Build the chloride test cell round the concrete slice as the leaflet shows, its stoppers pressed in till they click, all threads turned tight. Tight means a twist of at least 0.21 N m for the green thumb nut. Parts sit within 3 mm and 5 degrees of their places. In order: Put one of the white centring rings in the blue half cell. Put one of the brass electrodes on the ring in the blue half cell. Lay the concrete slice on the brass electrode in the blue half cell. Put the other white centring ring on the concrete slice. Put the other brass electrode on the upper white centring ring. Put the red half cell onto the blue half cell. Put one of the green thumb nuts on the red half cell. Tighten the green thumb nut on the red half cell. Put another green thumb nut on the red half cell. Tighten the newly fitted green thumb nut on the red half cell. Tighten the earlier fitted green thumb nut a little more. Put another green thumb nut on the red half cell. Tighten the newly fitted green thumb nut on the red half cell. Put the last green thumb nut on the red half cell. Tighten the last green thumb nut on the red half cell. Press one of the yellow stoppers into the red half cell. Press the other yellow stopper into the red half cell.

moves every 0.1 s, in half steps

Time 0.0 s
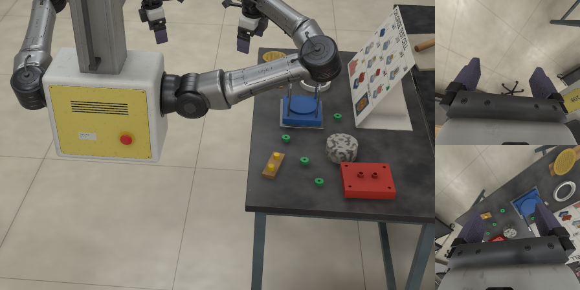C538 R526750695495599514546489588094e571722621 L450761727512599504531500405094e363722724

hold
R500494500 L500494500
R500480500e500480500 L500480500e500482500
R500464500e500464500 L500464500e500464500
R500452500e500454500 L502454501e500454500
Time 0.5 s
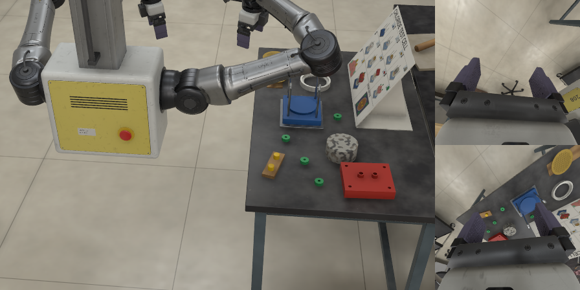C538 R526745695495599514546489588094e571718621 L450755727512599504531500405094e363718723

R500452500e498452499 L500452500e501454498
R500454500e498454499 L500454500e501456498
R500466500e502464501 L500466500e500464500
R500482500e503480502 L500482500e499476502
hold
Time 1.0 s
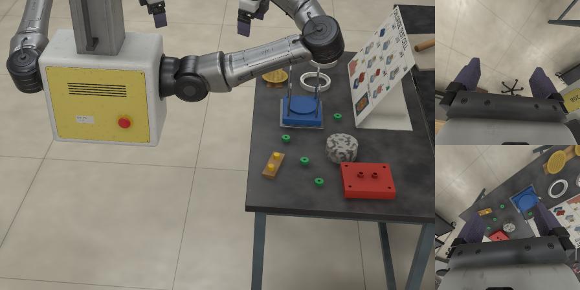C538 R526736695495599514546489588094e571708621 L450746727512599504531500405094e364708723

hold
hold
hold
hold
R500500500 B500500498
B500500494
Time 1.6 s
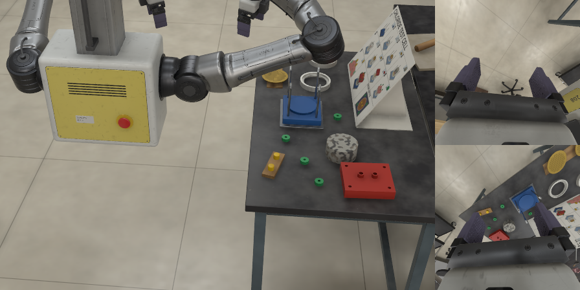C538 R526736695495599514546489588094e571708621 L451746727512599504531500405094e364708724

B501500489
B502500484
B502500479
B502500474
B503500470
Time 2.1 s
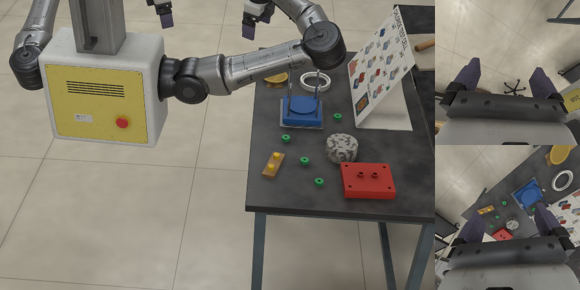C538 R531736689496599515552489585094e571708612 L458746726512599503524500403094e371708728

B503500465
B504501460
B504501456
B505500452
B506501448
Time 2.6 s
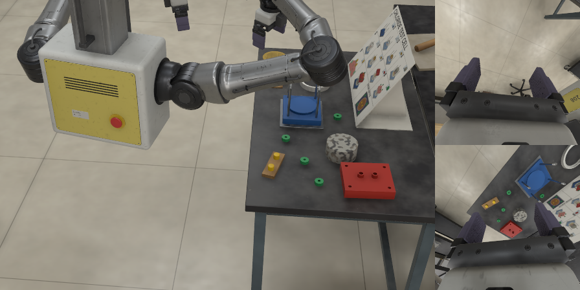C538 R539736675498599515563489577094e568708591 L472746722512599501511500401094e388708737

B507502444
B507502440
B508503436
B509503433
B510504430
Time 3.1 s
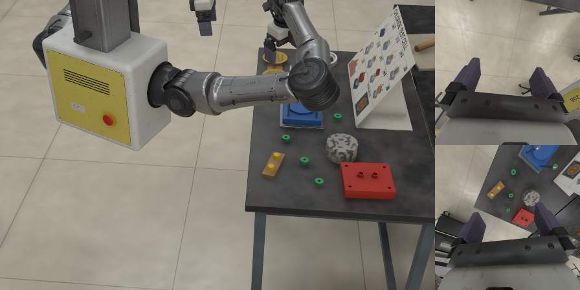C538 R549736649502599515580489559094e557708563 L495746711512599498486500401094e416708747

B510505428
B510506425
B510507422
B511507420
B511508419
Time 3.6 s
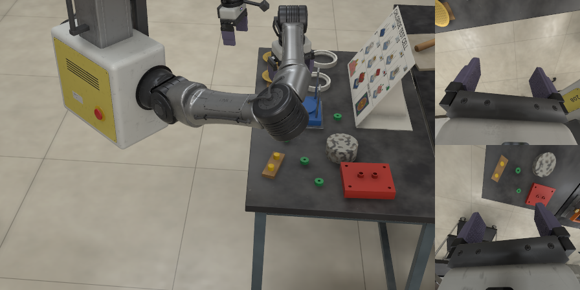C538 R551736619506599514594489534094e534708534 L517746694511599495458500409094e451708751

B510510417
B510511415
B510512415
B509513414
B509514414
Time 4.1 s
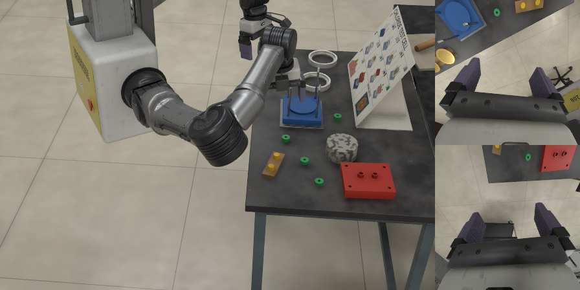C538 R541736588510599511599489502094e497708513 L532746670509599491431500427094e487708744

B508514413
B507514414
B506514414
B504515415
B503515416
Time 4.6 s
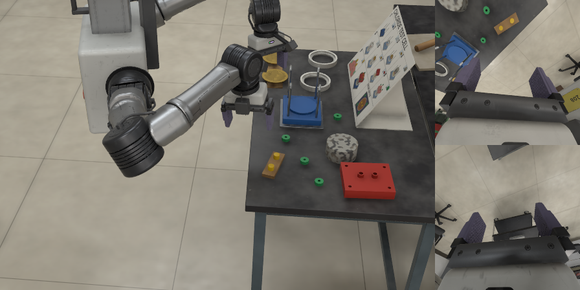C538 R518736562513599507595489470094e453708506 L536746643506599489412500453094e518708728

B503514417
B502513419
B500513421
B499513423
B499512425
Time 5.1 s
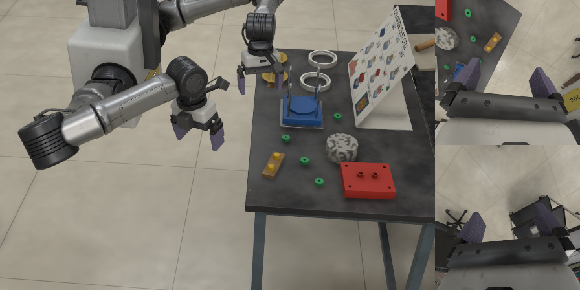C538 R487736546515599503581489443094e408708512 L529746617502599488402500482094e537708704

B499510427
B499509431
B498509434
B497508437
B497507441
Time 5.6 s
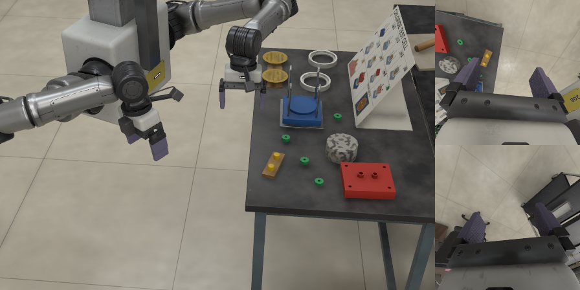C538 R457736540515599499564489424094e372708527 L516746597499599488400500508094e546708679

B498506445
B498505448
B497504452
B498504457
B498504462
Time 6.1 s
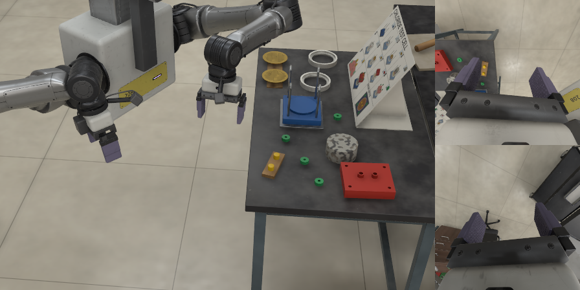C538 R433736539515599496548490413094e347708543 L502746585496599488404500527094e547708659

B498502466
B499502470
B499502475
B499501480
B499501485
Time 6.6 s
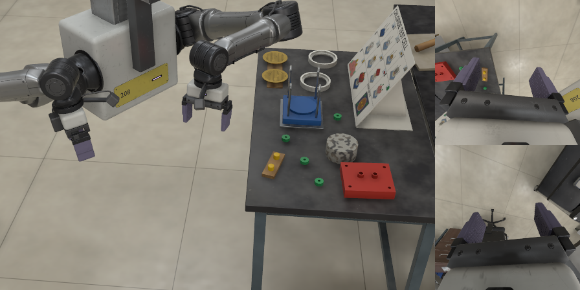C538 R420736541514599495539489408094e334708554 L493746579495599488407500537094e546708648

B499501490
hold
hold
hold
hold
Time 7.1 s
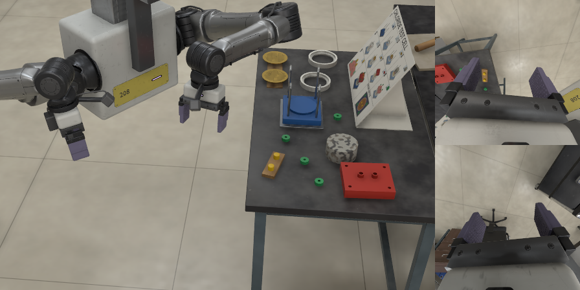C538 R418736541514599494537489408094e333708556 L491746578495599488408500539094e545708646

hold
L505500510500496500472
L515500525502492501500
L528500547502486501500
L539500568502478501500
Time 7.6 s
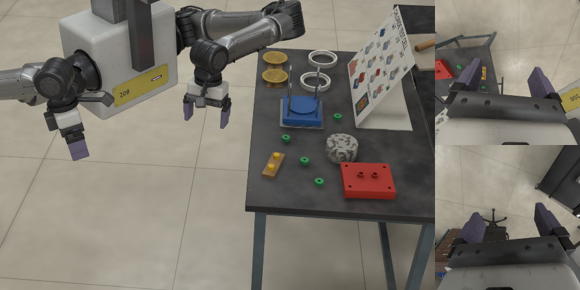C538 R418736541514599494537489408094e333708556 L494746583495599489406499533083e549708651

L547500584503474502500
L553500595503470502500
L553498597503470502500
L553498597504470505500
L556500597504468505500e532504610
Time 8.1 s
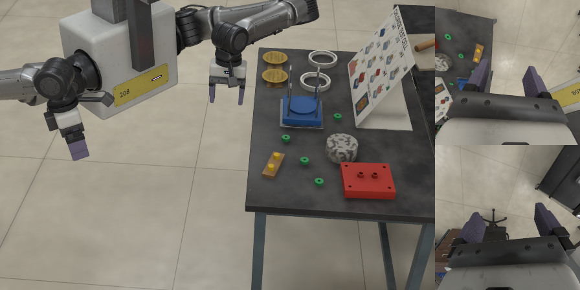C538 R418736541514599494537490408094e332708556 L508746608496599490400496507066e561708676

L556500597503468502500e526504616
L555500598504470500500e520510615
L555500598504470500500e514518616
L555500598503468502500e505524620
L555502598505468503500e498528620
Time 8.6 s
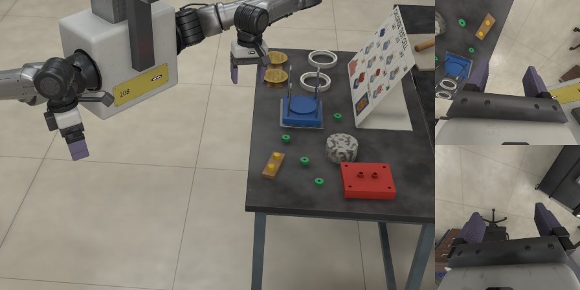C538 R418736541514599494537489408094e332708556 L523746634497600491403495477066e566712708

L555506598505468503500e490534618
L554508596503468502500e485542619
L554516596504468500500e477546617
L554524596504468500500
L554532593504468500500
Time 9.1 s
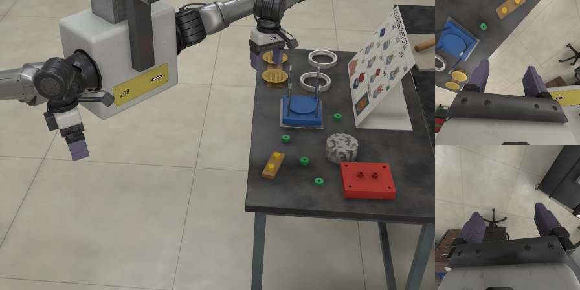C538 R418736541514599494537489408094e332708556 L538750661497600493414494449066e561724740

L552538592504468500500
L551544589503470502500
L550548588502470501500
L551550586503468499500
L551550586504468500500
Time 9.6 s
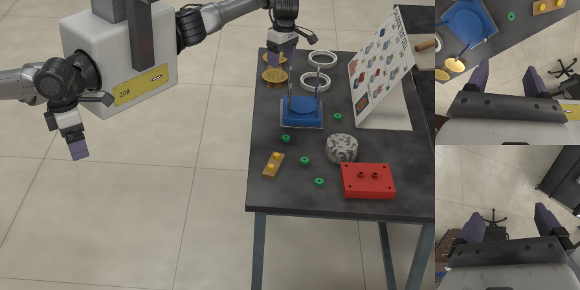C538 R418736541514599494537490408094e332708555 L552762685498600494433494426066e546739765

L551550586504470500500e433544565
L548552587503470499500e433542553
L549550585503468499500e436536548
L549550585503468499500e439526540
L551552586503470499500e445520533
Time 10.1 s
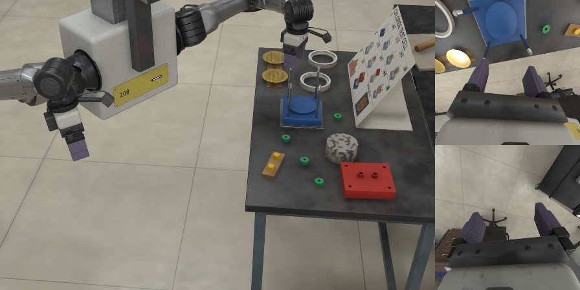C538 R418736541514599494537490408094e332708556 L565776708498600496457496410066e528749780

L551552586503470499500e450516528
L551552586503468499500e460516520
L549550585503468499500e464510518
L551550586504468498500e471508513
L551550586504470498500e478506510
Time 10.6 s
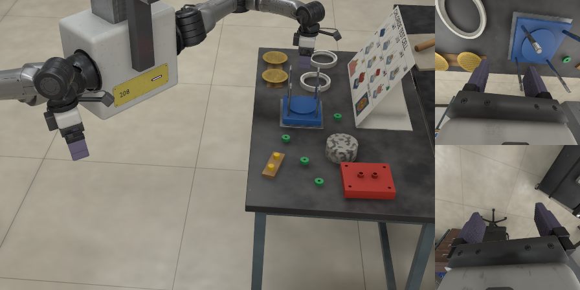C538 R418736541514599494537489408094e333708556 L578790732499600498485498401066e517753785

L551550586503470499500e484506507
L550550584501470498500e495506501
L547546577501472498500e497504501
L541540567503476499500e504504498
L529528548503482499500
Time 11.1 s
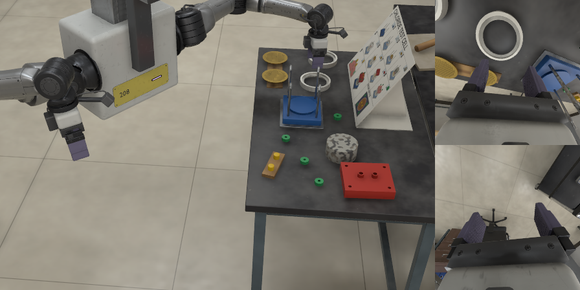C538 R418736541514599494537490408094e333708556 L590803753499600499512499401066e516754786

L520516528501488498500
L512508512
L503502502
hold
hold
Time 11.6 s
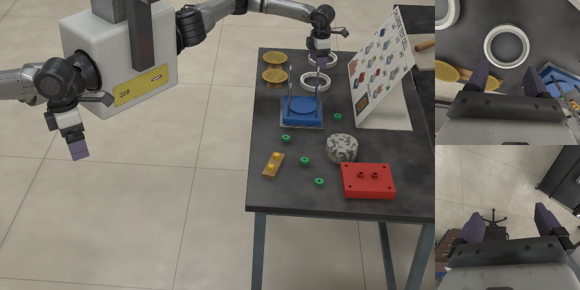C538 R418736541514599494537489408094e333708556 L593805757500600500517500401066e516754786

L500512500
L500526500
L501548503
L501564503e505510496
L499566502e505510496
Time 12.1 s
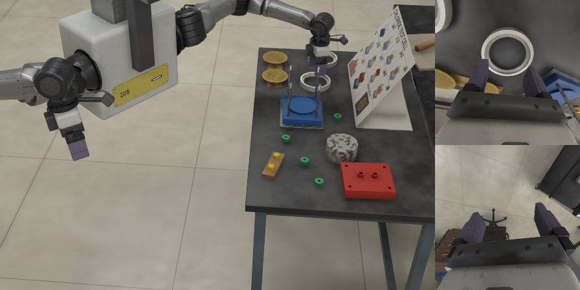C538 R418736541514599494537490408094e333708556 L593815758499600500517500401066e517755785

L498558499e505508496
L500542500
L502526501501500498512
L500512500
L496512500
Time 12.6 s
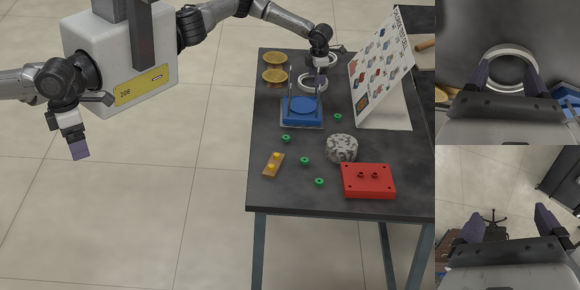C538 R418736541514599494537490408094e333708556 L593823758501600501517501401066e519756784

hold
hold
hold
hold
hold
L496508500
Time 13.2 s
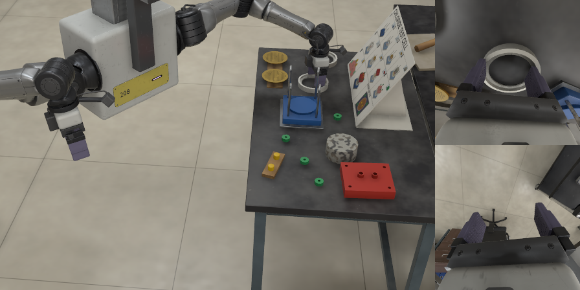C538 R418736541514599494537490408094e333708556 L593823758500600502517502401075e519756784

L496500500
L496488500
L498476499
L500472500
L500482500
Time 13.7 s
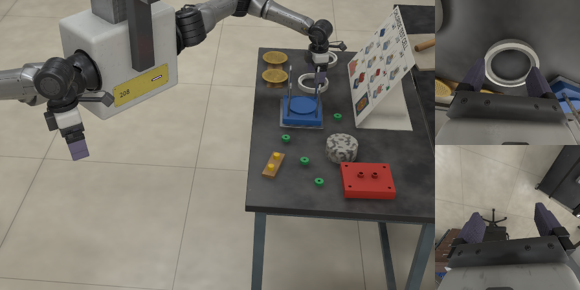C538 R418736541514599494537489408094e333708556 L593819758500600500517500401078e518755785

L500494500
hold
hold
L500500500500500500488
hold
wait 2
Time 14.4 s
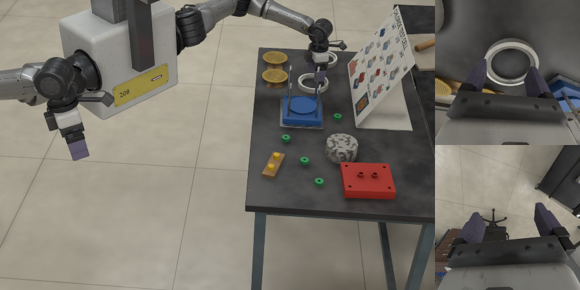C538 R418736541514599494537489408094e333708556 L592819758500600500517500401068e517755785

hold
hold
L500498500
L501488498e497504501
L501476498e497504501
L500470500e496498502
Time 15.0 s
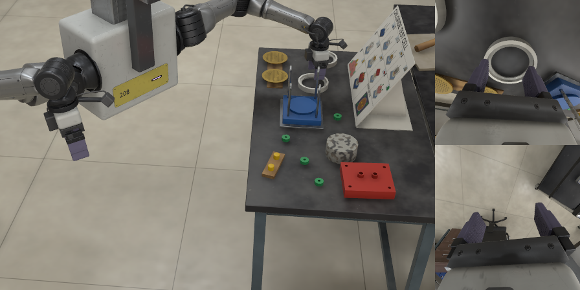C538 R418736541514599494537490408094e333708556 L593816758500600500517500401066e517755785

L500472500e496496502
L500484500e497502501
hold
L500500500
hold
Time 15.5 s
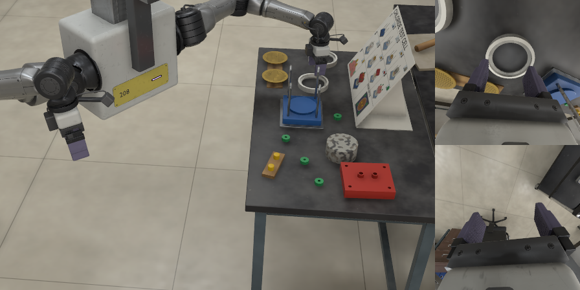C538 R418736541514599494537489408094e333708556 L593812758500600500517500401066e516755785

L500502500
L498512496
L492526493
L488542488
L488552488
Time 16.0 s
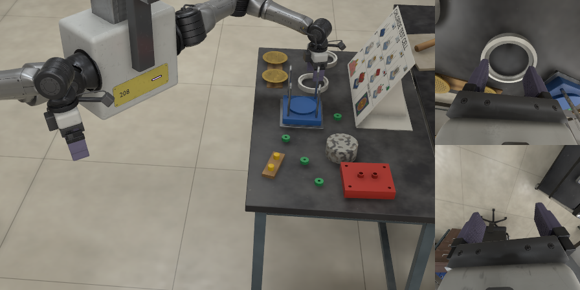C538 R418736541514599494537490408094e333708556 L591819756500600500517500401066e517755785

L492546493
L497530498500500500512e501506498
L500514500e501508498
hold
hold
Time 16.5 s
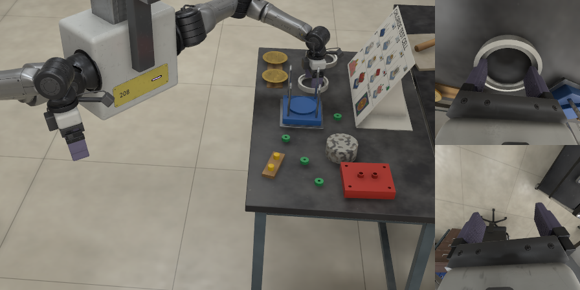C538 R418736541514599494537490408094e333708556 L590825755500600500517500401075e517756785

hold
hold
L500498500
L500488500
L500478500
L500472500
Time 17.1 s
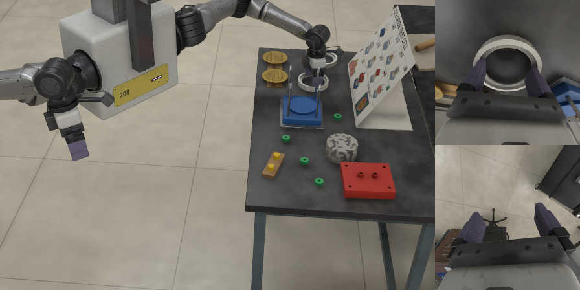C538 R418736541514599494537489408094e333708556 L590822755500600500517500401076e517756785

L502474501
L500484500
L500494500
hold
hold
hold
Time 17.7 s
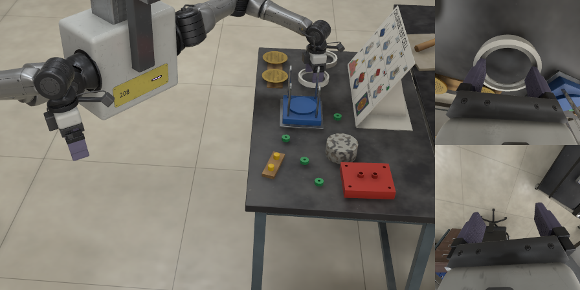C538 R418736541514599494537489408094e333708556 L590819755500600500517500401076e516755785

L501488498
L501470498e495504501
L499444495500502500500e493498503
L496422491500506500500e492492505
L497404486500508500500e495490504
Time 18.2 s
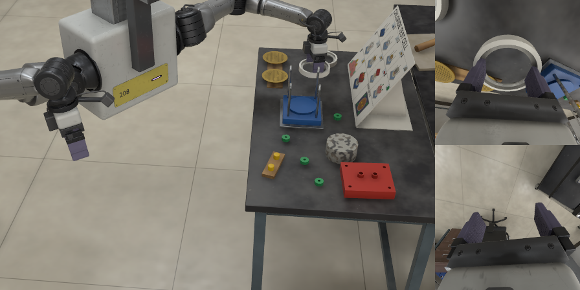C538 R418736541514599494537490408094e333708556 L590805754500600500514500401076e515754786

L495396478500510500500e502490501
L489396463499512502500e511486497
L484404449499512502500e516474496
L479424429500512500500e523468493
L474444412500512500500e531466488
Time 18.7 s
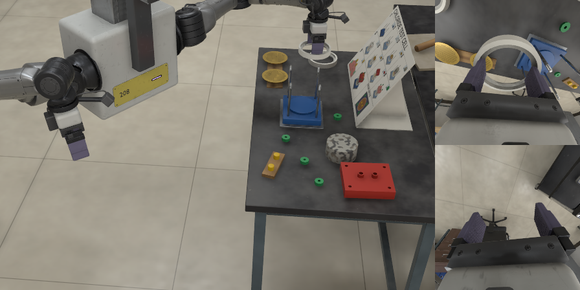C538 R418736541514599494537490408094e333708556 L585780740501600500503500400076e518749786

L469468400499512502500e535470484
L468486394499512502500
L467496392500512500500
L467502396500510500500
L473514414499508502500
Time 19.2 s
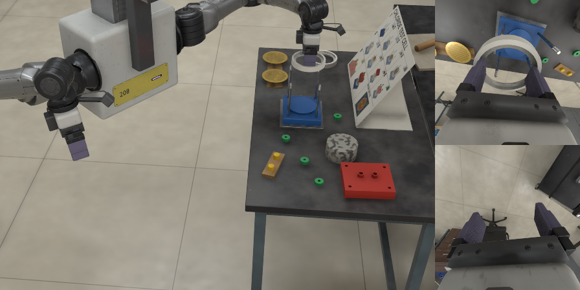C538 R418736541514599494537490408094e332708555 L577778712500600501493501400076e529743780

L480532437499506502500
L489556463
L496574484e505508496
L498584496
L498584499
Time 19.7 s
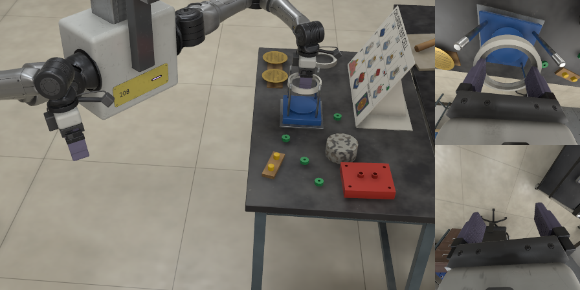C538 R418736541514599494537490408094e333708556 L574796705500600500491500400076e534743776

L500584500
L502578501
L502558501
L499536502
L500516500
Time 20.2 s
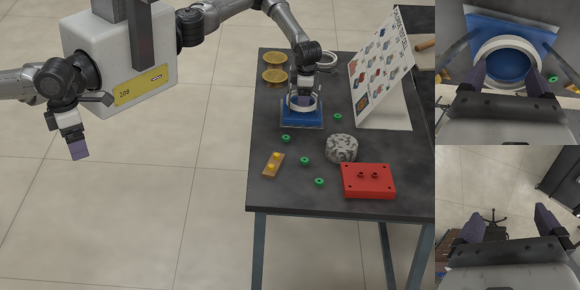C538 R418736541514599494537489408094e333708556 L574812706500600500491500400076e536742774

hold
hold
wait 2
L501502503
L501508503
L501514503
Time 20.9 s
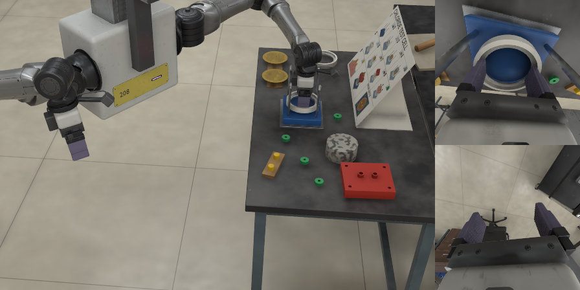C538 R418736541514599494537490408094e333708556 L574813706500600500491500400076e537742774

L500516500
L500514500
L500512500
hold
hold
L501504503500500500490
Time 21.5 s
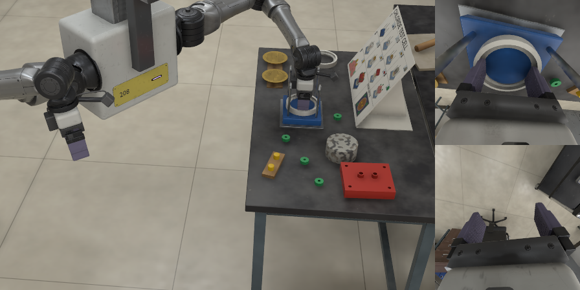C538 R418736541514599494537489408094e333708555 L574816706500600500491500400075e538742773

L501502503500500500490
L501502503500500500490
hold
L500500500
hold
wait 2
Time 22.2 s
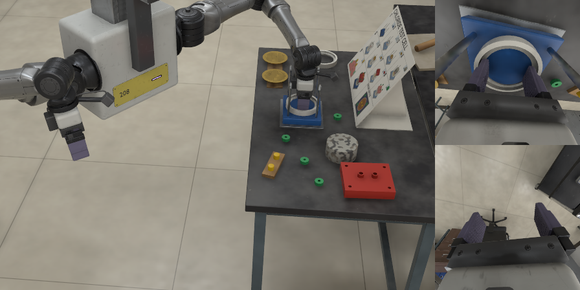C538 R418736541514599494537490408094e333708556 L574816706500600500491500400066e537742773

L500488500500500500503
L500470500
L500442500e487502511
L500418500e483506513
L500402500e486502512
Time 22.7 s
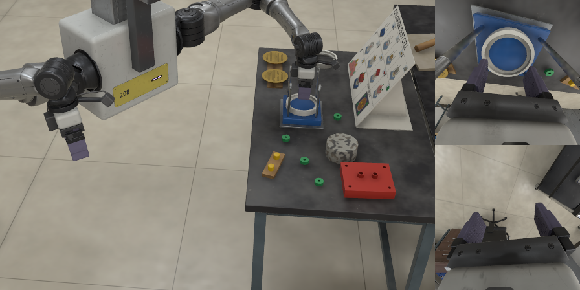C538 R418736541514599494537490408094e333708556 L574801706500600500491500400069e535743776

L499396502500500500526e488504509
L497400510500504500500
L492410521502508497500
L482434545506516494500
L475458569508524491500
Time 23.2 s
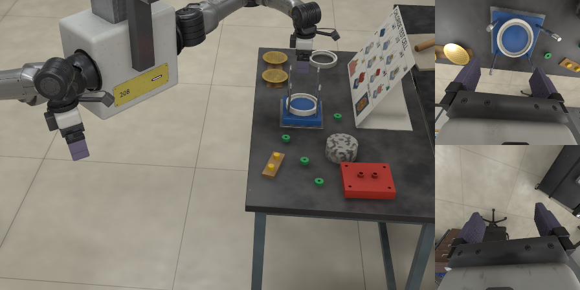C538 R418736541514599494537489408094e332708556 L572778713504600502482503402094e529744780

L469482586511528490500
L465500593513532489500e406518548
L466514592514534488500e400518542
L470524585514532488500e398514537
L474536575516532489500e407508526
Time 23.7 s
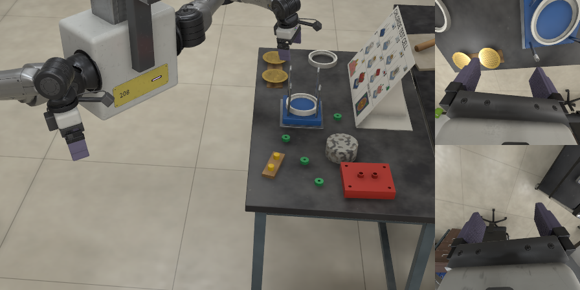C538 R418736541514599494537489408094e333708556 L563781737517598511455518412094e504747791

L476548567517534491500e413504520
L479562558517534491500e422502514
L484572551518532490500e435500508
L486574538517528491500e450500505
L490572529516524493500e468500502
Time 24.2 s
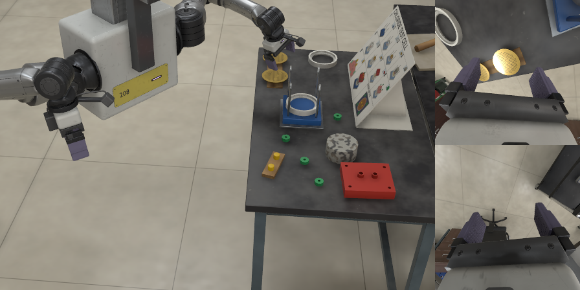C538 R418736541514599494537490408094e333708556 L559799751530593520434535433094e485748795

L496554519512518496500e483502501
L497532512507510497500
L499514506503504499500
hold
hold
hold
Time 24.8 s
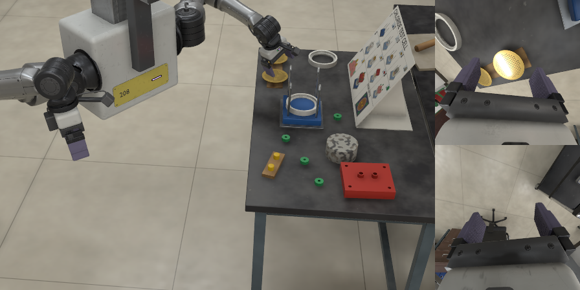C538 R418736541514599494537490408094e333708556 L558805753533592522431539440094e482748795

L503508499495500504500
L506516501491500511500
L511526504489500519500
L515536507483498525500
L516542508480498530500e534506497
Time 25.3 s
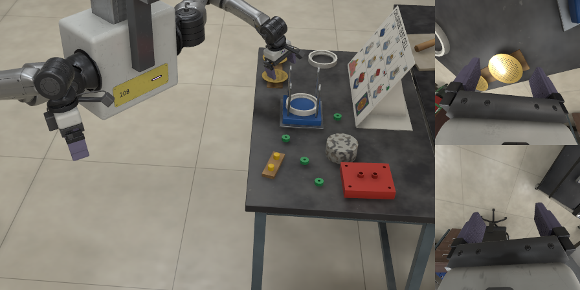C538 R418736541514599494537490408094e333708556 L560811754520597514427524436094e487748795

L515542507480500530500e539514493
L510546506483500525500
L507550509487498518500
L498544511494500510500
L490530513498500503500
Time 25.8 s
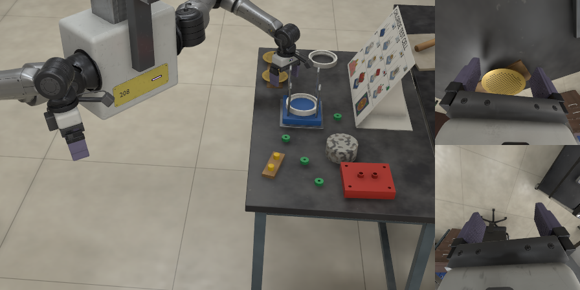C538 R418736541514599494537489408094e333708556 L562823756500600500425500434094e495751793

L487516513
L490504513
L496500507
Le493508500
hold
